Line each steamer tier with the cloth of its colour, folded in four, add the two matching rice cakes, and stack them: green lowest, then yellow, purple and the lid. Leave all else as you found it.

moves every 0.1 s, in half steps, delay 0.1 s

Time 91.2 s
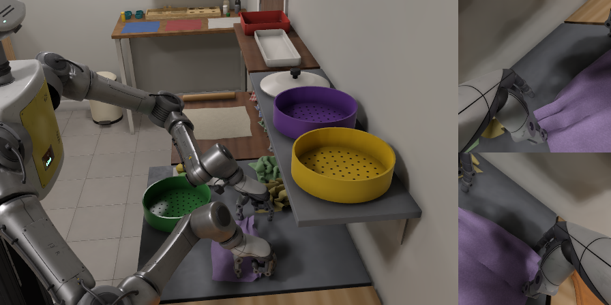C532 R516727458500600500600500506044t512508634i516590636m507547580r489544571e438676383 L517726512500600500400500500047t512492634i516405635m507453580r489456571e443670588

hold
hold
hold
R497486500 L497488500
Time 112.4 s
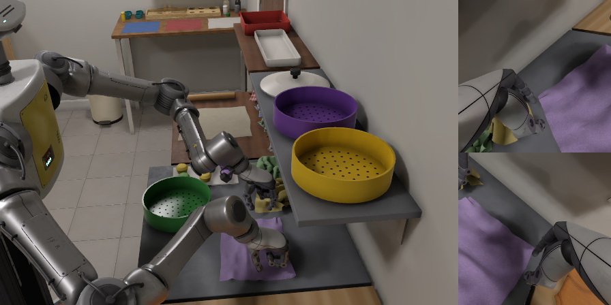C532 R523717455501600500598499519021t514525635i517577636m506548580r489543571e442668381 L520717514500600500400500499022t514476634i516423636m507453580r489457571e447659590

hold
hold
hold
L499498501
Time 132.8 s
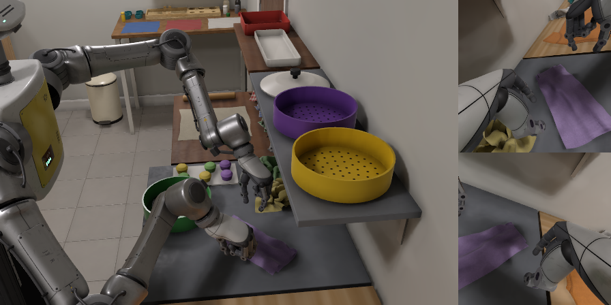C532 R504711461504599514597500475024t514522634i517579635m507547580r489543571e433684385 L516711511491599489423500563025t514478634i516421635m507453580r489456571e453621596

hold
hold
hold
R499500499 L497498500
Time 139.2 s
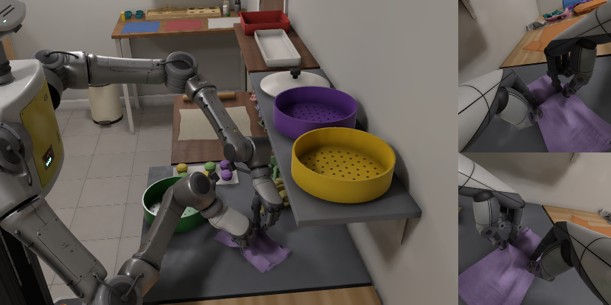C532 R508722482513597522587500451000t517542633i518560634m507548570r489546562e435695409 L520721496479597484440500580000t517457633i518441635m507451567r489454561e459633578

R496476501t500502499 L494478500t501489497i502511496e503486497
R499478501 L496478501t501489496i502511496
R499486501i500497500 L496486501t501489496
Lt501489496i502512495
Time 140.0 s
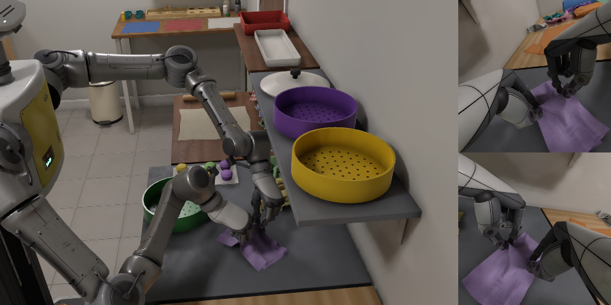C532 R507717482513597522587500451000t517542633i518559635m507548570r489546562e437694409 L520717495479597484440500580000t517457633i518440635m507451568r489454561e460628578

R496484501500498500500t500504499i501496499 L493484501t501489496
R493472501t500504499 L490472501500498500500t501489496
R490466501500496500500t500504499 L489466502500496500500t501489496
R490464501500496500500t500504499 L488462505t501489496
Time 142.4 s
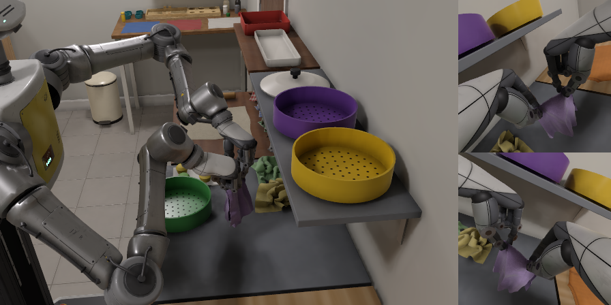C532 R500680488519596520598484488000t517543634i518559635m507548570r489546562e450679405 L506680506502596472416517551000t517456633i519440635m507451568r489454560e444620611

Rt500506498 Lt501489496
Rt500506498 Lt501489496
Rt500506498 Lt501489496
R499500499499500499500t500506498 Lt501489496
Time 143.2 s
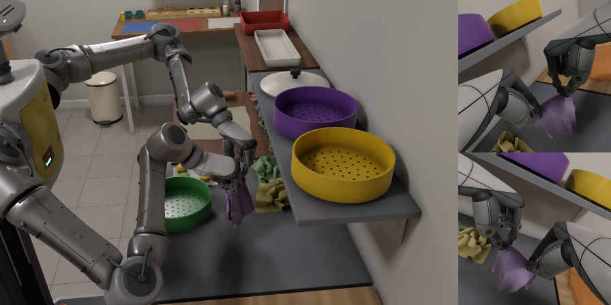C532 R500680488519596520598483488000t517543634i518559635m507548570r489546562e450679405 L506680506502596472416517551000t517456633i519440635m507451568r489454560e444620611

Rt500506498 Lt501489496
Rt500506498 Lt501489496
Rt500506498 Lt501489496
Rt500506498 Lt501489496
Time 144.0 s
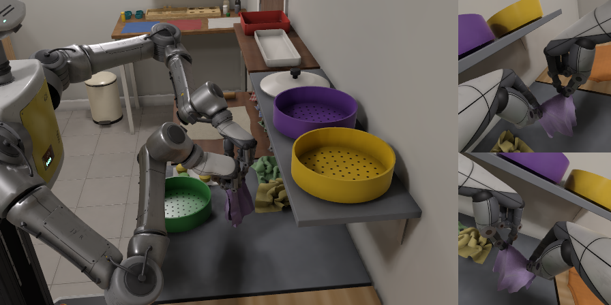C532 R500680488519596520598483488000t517543634i518559635m507548570r489546562e450679405 L506680506502596472416517551000t517456633i519440635m507451568r489454561e444620611

R495448512499488493500t500506498 L482450513499488493500t501489496
R495446512499488493500t500506498 L482448516499488493500t501489496
R495448512499488493500t500506498 L485448513499490493500t501489496
R497450511499488493500t500506498e521468502 L485448513499490493500t501489496e488476514
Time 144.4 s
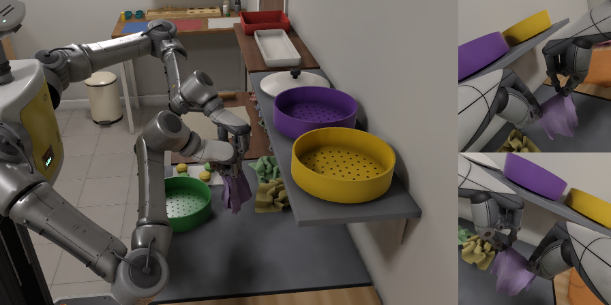C532 R499670491522595521598478496000t517543634i518559635m507548570r489546562e453675407 L503670509510595472413522544000t517456633i519440635m507451568r489454560e440618615

R498448510499490493500t500506498 L487448512499488493500t501489496e488476511
R497446508499488493500t500506498 L487448512499488493500t501489496e490476507
R495446510499488493500t500506498 L488448511499488493500t501489496
R495448510500488494500t500506498 L490446509499488493500t501489496
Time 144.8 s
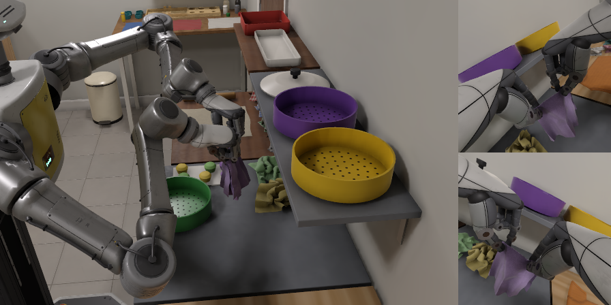C532 R499659493525594522596473505000t517543634i518559635m507548570r489546562e458668408 L501659512517594472411527536000t517456633i519440635m507451568r489454560e437613618

R495448510500488494500t500506498 L490448509500490494500t501489496
R497446508499488493500t500506498 L491450508500490494500t501489496
R497446506499490493500t500506498 L493448507499488493500t501489496
R497448506499490493500t500506498 L494446505497488494500t501489496
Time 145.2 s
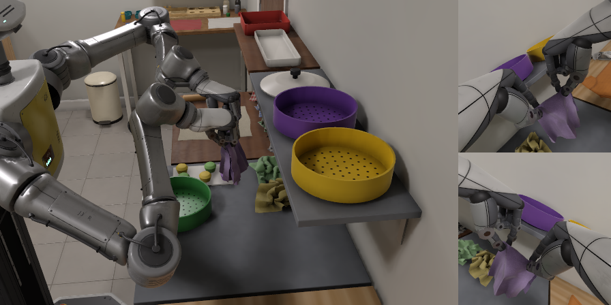C532 R499648496528593523594469513000t517543634i518559635m507548570r489546562e461662409 L500648514524593473409531529000t517456633i519440635m507451568r489454560e435608620

R497446506500490494500t500506498 L494444505499492496500t501489496e494468497
R497442506502492496500t500506498 L497442506502494496500t501489496e493460498
R498438504500496497500t500506498 L497440506502494496500t501489496e492458497
R498436504500496497500t500506498 L497438506500494497500t501489496e490460498
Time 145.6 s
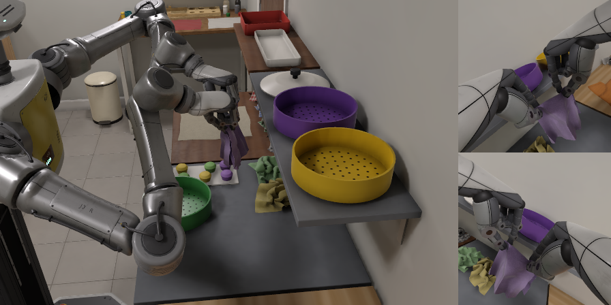C532 R499637497529592525592466519000t517543634i518559635m507548570r489546562e465655410 L500637515528592474409534523000t517456633i519440635m507451568r489454560e434601620

R500434506500496497500t500506498 L498434504500496497500t501489496e489458497
R501432504499496496500t500506498e517438495 L498432504500496497500t501489496
R503432503500496494500t500506498e514424482 L500432506500496497500t501489496
R503432503502494496500t500507498i501493498e510432491 L501432504500496497500t501489496
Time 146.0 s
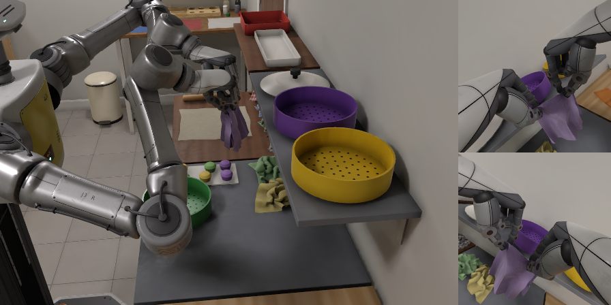C532 R500623498531592525591464522000t517543634i518559635m507548570r489546562e469644412 L500623517531592475409536520000t517456633i519440635m507451568r489454560e431592619

R504434504500494497500t500506498i501494498e509442498 L501434501502494496500t501489496
R507438505500494497500t500506498e505434490 L501436501502494496500t501489496
R506440503502496496500e502440487 L501442504500496497500t501489496
R506444500502496496500t500507498i501493498e502456496 L501446504500496497500t501489496
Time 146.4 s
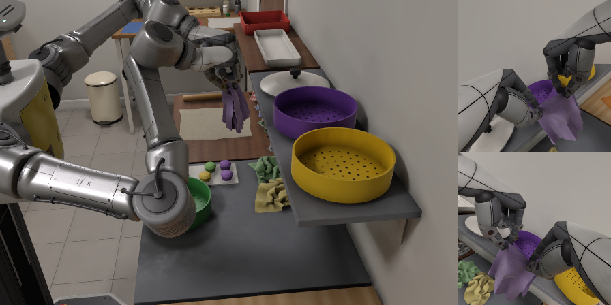C532 R501610499532591526589462525000t517543634i518559635m507548570r489546562e471630410 L501610518534591477409538517000t517456633i519440635m507451568r489454560e429584618

R507450502502494496500t500506498i501494498e503468503 L503450503499494496500t501489496
R508458503 L504456502499494496500t501489496
R510466502500496497500 L506466500500496497500t501489496
R510472502502494496500 L506472500502496496500t501489496
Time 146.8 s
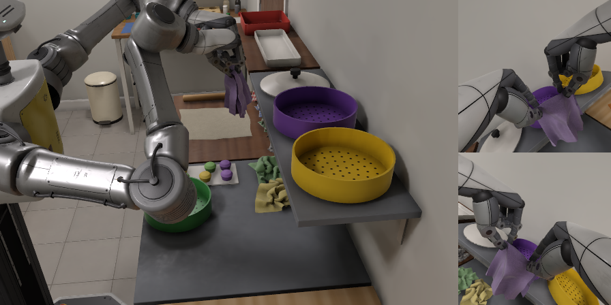C532 R503600500533590528587460528000t517542634i518559635m507548570r489546562e471621410 L502600519537590477409540513000t517456633i519440635m507451568r489454560e427579616

R514480501 L508478500t501489496
R518484500 L514484501t501489496
R525486501 L525488501t501489496
R535488503 L535488503t501489496
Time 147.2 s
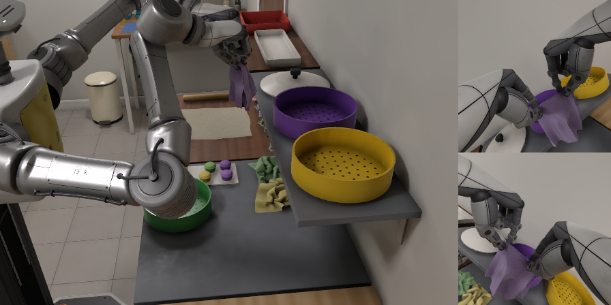C532 R507596500533590529586459530000t517542634i518559635m507548570r489546562e471619410 L505596519538590478410542512000t517456633i519440635m507451568r489454560e428578615

R544488504 L542488505t501489496
R548488505t500507498i501493498 L548488505t501489496
R551488505t501509497i502492497 L552490504t501489496
R552490504t501510497i502491497m500501499r500501499 L554490506t501489496e521504481
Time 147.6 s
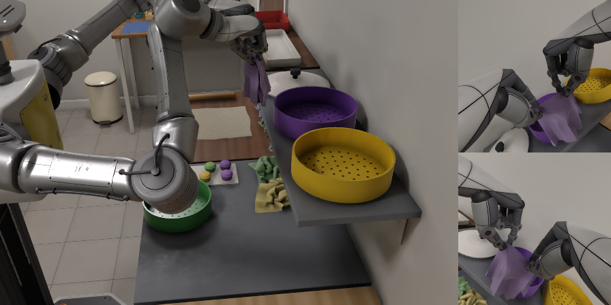C532 R517594502533590529586459530000t517542634i518559635m507548570r489546562e472618412 L515594520538590478410541512000t517456633i519440635m507451568r489454560e431578612

R554492503t501512496i502489496m500501498e506506524 L554492506t501489496e521502478
R554494506t501513496i501488495r500501498e506508527 L554492506t501489496
R551496505t501514495i502486494 L554494506t501489496
R548496505t501514495 L551496505t501489496
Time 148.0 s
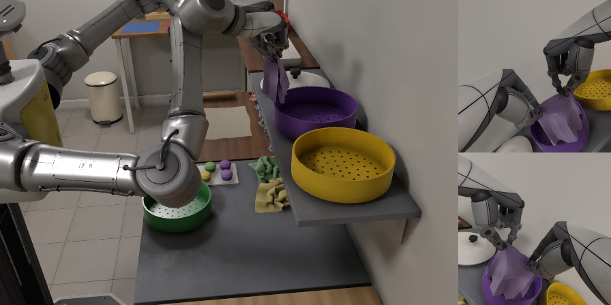C532 R529593503533590529586459530000t517543634i518559635m507549568r489547561e473618416 L527593521538590478410541512000t517456633i519440635m507451568r489454560e434579608

R545496502t501514495 L547496504t501489496
R542498502t501514495i502486495 L541498503t501489496
R541498503t501514495 L540498502t501489496
R539498505t501514495 L541498503t501489496
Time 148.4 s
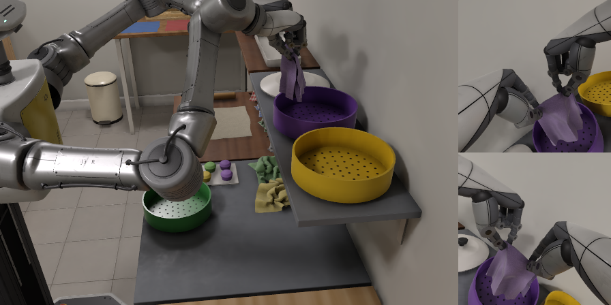C532 R539593504533590529586459530000t517543634i518559635m507549568r489547560e473617420 L537593522538590478410541512000t517456633i519440635m507451568r489454560e439580604

R539498505t501514495 L541498503t501489496
R541498503t501514495 L539498505t501489496
R541498503t501513495i502487495 L539498505t501489496e518504473
R538500503t501514495i502486495 L538500503t501489496
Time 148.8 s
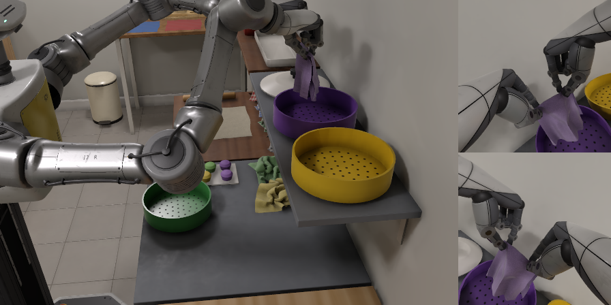C532 R549593505533590529586459530000t517543634i518558635m507549568r489547560e474615424 L547593523538590478410541512000t517456633i519440635m507451568r489454560e442582600

R538500503t501514495 L538498503t501489496
R540500502t501515495 L540500502t501489496
R538502503t501514495i502488495 L541500503t501489496
R538502503t502515495i503486495 L538504503t501489496
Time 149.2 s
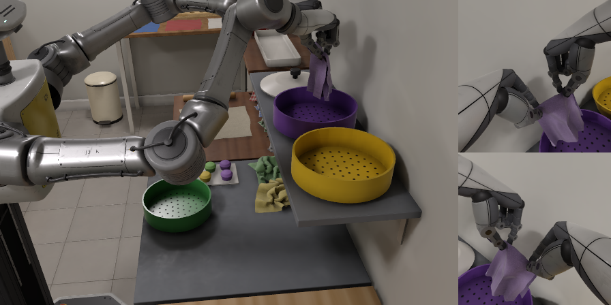C532 R558593506533590529586459530000t517542634i518558636m507549568r489547560e474613428 L556593524538590478410541512000t517456633i519440635m507451568r489454560e446582594

R538502503t502515495 L537504505t501489496
R538502503t501514495i502487495 L537502505t501489496
R537504505t501515495i501485494 L538504503t501489496
R534504502t501515495 L535506503t501489496
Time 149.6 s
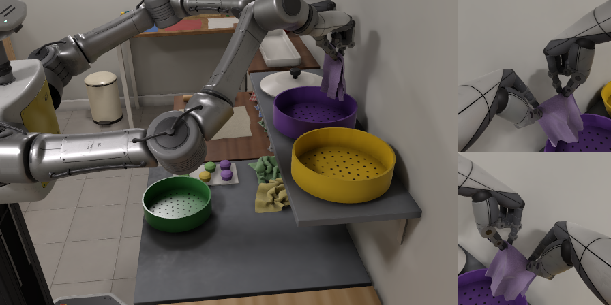C532 R567594507533590529586459530000t517543634i518558636m507549568r489547560e475611434 L564594525538590478410541512000t517456633i519440635m507451568r489454560e450584588

R520504501t502515495 L520504501t501489496
Rt501513495i502488495 L504500499t501489496
Rt501509497i502492497 Lt501489496
R494496500t501507498i501493498r500500501 L494496500t501489496
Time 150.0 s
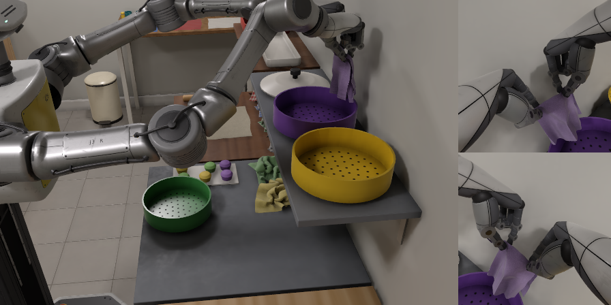C532 R571595507533590529586459530000t517543634i518558636m507549568r489547560e474609437 L569595525538590478410542512000t517456633i519440635m507451568r489454560e452586583

Rt501507498m500499501r500499501 Lt501489496
Rt501507498m500499502r500499502 Lt501489496
Rt501508498 Lt501489496
Rt501508498 Lt501489496
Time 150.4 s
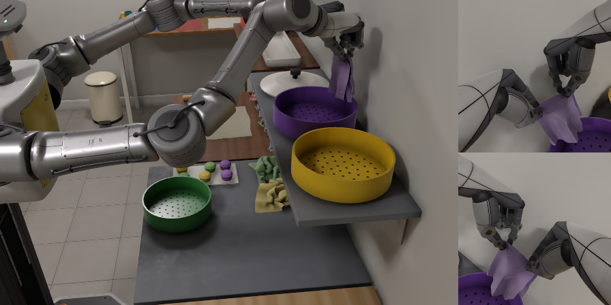C532 R571595507533590529586458530000t517542635i518558636m507548569r489546562e474609437 L569595525539590478410542512000t517456633i519440635m507451568r489454560e452586583

Rt501508498 Lt501489496
Lt501489496
R496498498t501508497 Lt501489496
Rt501508497i501492497 Lt501489496
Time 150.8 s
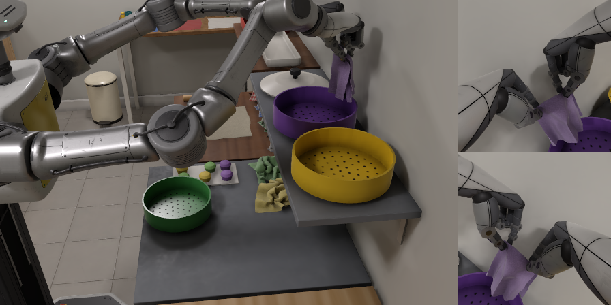C532 R571595507533590529586458530000t517542635i518558636m507548570r489546562e474609437 L569595525539590478410542512000t517456633i519440635m507451568r489454560e452586583

Lt501489496
Rt501509498 Lt501489496
Rt501509498 Lt501489496
Rt501508498 Lt501489496
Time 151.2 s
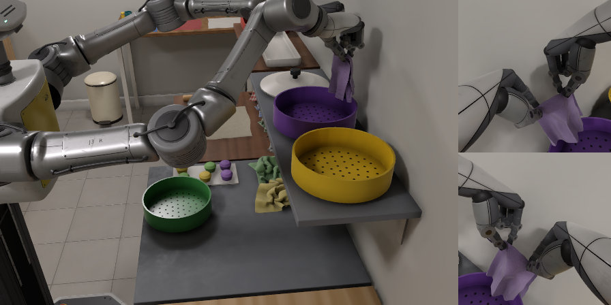C532 R571595507533590529586458530000t517543635i518559636m507548570r489546562e474609437 L569595525539590478410542512000t517456633i519440635m507451568r489454560e452586583

Lt501489496
R493504498 L492504497t501489496e502500496
R488512495 L488512495t501489496
R486518494 L485516495t501489496
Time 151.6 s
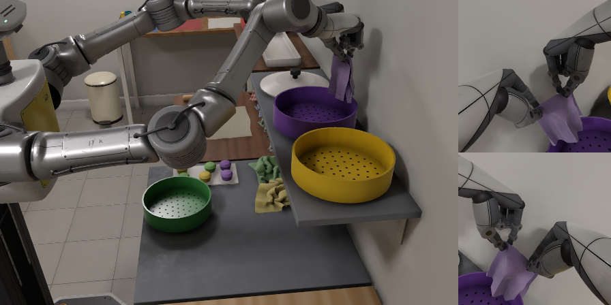C532 R570596507533590529586458530000t517543635i517559636m507548570r489546562e474610437 L568596525539590478410542512000t517456633i519440635m507451568r489454560e452586584

R489520494 L488520495t501489496
R494520497 L494520497t501489496
R500522500499500499500 L501522499500500497500t501489496
R504520502499500496500 L504522499t501489496
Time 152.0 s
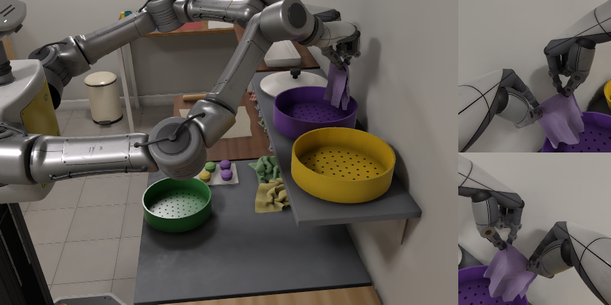C532 R569600506534590529586458529000t517543635i517559636m507548570r489546562e475614434 L567600524539590478410542512000t517456633i519440635m507451568r489454560e451587586

R507522502500500494500 L507522502499500496500t501489496
R511520501 L510520502500500494500t501489496
R514518501500500497500 L514518501t501489496
R513516499500500497500 L514518501500500497500t501489496
